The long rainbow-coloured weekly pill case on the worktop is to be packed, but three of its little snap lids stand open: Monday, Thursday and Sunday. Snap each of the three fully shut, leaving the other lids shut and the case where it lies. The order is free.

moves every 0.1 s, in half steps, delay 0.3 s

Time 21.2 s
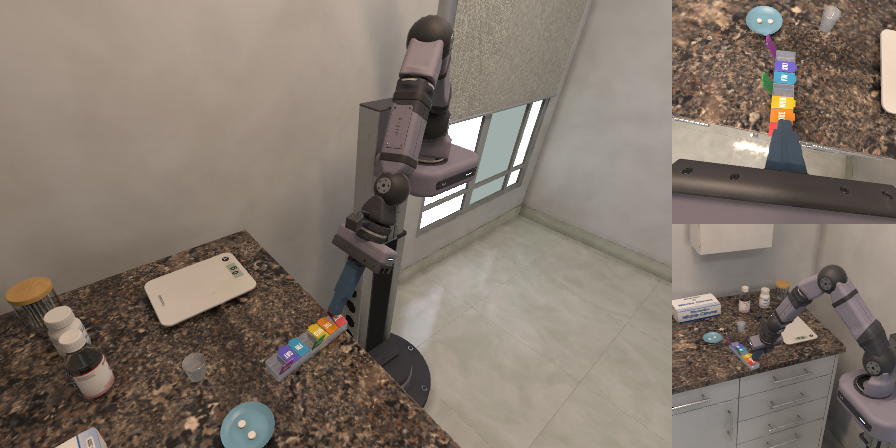C533 R502640384462587468435500576000e548519449

hold
hold
R504494488500498500500
R506484475498494501500
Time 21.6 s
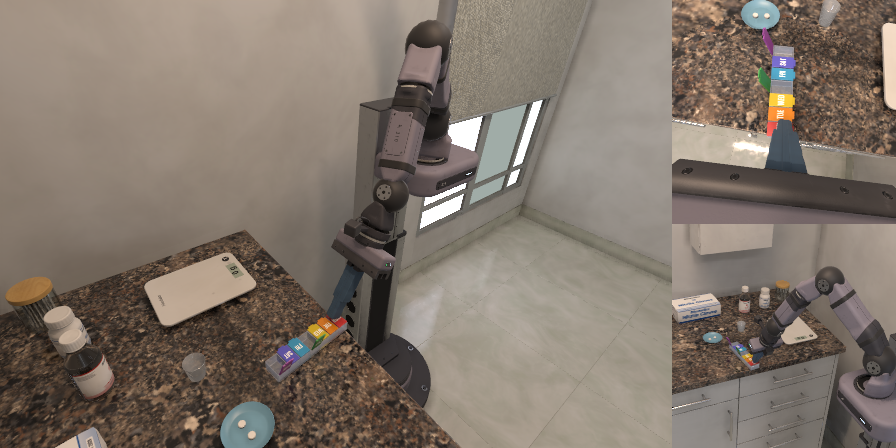C533 R501643384461587469437499578000e547521447

R509482459497492503500
R512488447495494504500
R509494438495494504500
R501498434495494504500
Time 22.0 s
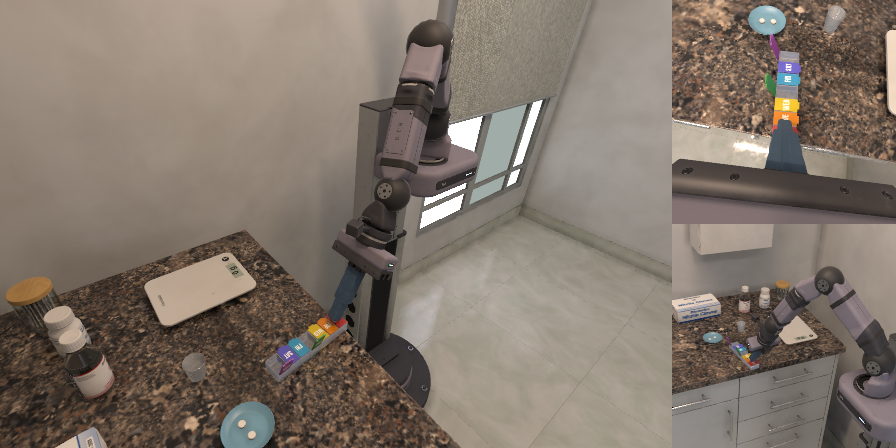C533 R502641381461586467435499576000e548520447

R494500439495494504500
R487500448495496504500
R478496461495498504500
R473492475497500503500
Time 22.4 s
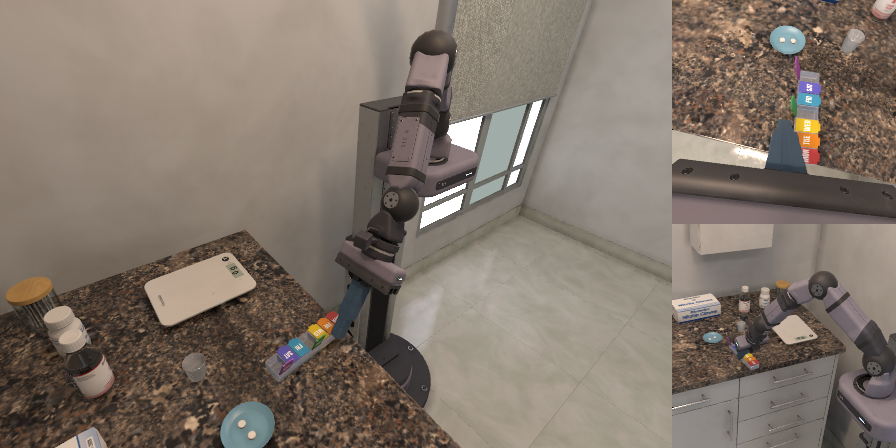C533 R503640367461584463431500573000e549524443

R472486497499502503500
R475484513
R476486523498502501500
R473488526500504500500
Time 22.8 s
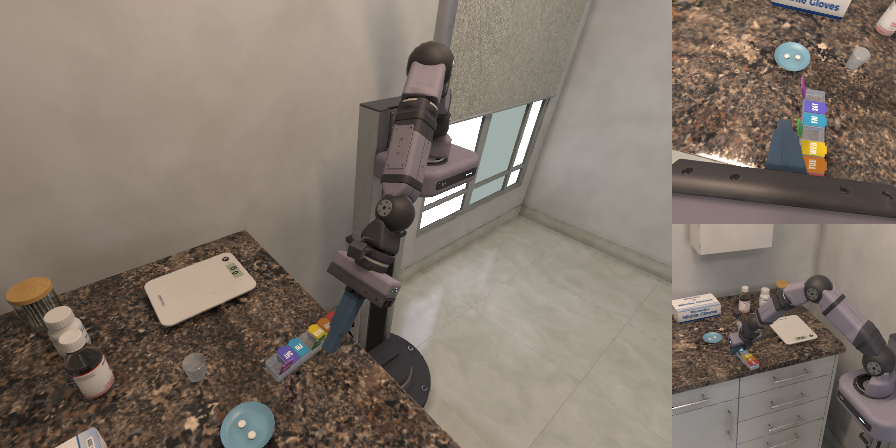C533 R498639360459582461431500572000e548529440

R474496528
R474504528501504497500
R476512523
R481518519502502499500
